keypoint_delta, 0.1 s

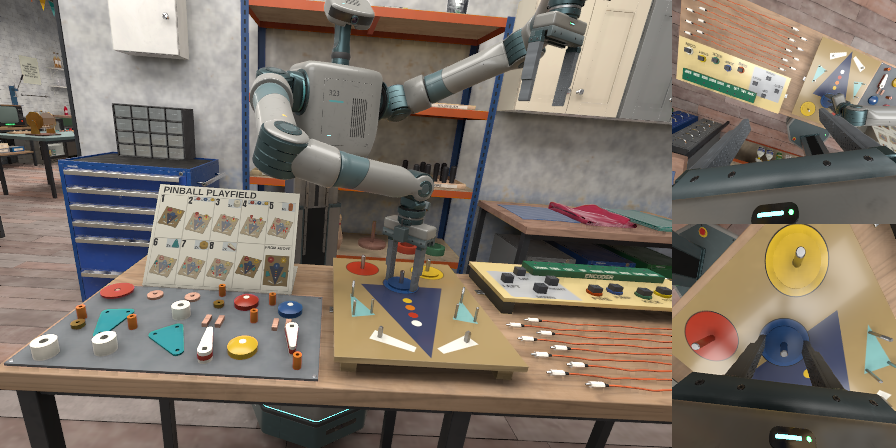R 205 400 807, 0 100 0, 70 0 -72, 67. L 483 -81 839, 0 100 0, -87 0 -49, 128. Base. Camera 452, 2 30 95, 100 -7 0

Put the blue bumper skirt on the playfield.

R500501500489501510510501489 L500500500500500499500500499 B500500500
